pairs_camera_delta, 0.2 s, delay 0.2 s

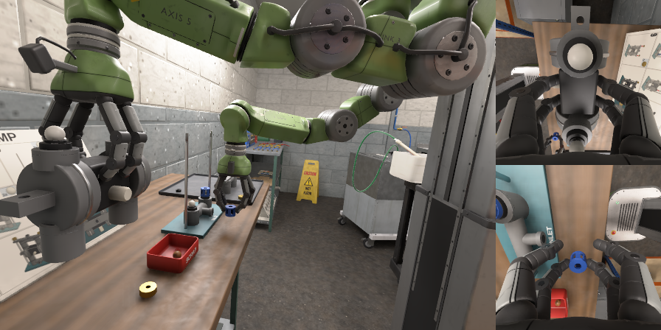R -45 116 730, -6 98 18, 98 9 -16, 44, tips 19 -30 146, 18 30 146, -18 19 149, -18 -21 150. L -212 3 347, -7 99 12, -98 -9 17, 47, tips 18 31 146, 18 -32 146, -18 -32 146, -18 31 146. Base. Camera 318, 6 -98 -18

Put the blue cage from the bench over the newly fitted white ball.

R: position x=-48 y=-49 z=-9 rotation rx=+0.1 ry=+0.1 rz=-0.3 grip=-1 thumb thumb_x=+0 thumb_y=+0 thumb_z=+0 index index_x=+0 index_y=+0 index_z=+0 middle middle_x=+0 middle_y=-9 middle_z=-2 ring ring_x=+0 ring_y=+9 ring_z=-2 | L: position x=+1 y=-4 z=+0 rotation rx=-0.1 ry=+0.0 rz=+0.1 grip=-15 thumb thumb_x=+0 thumb_y=-34 thumb_z=-14 index index_x=+1 index_y=+50 index_z=-28 middle middle_x=+1 middle_y=+50 middle_z=-25 ring ring_x=+1 ring_y=-50 ring_z=-28 | base forward=+0 left=+0 turn_left=+0.0
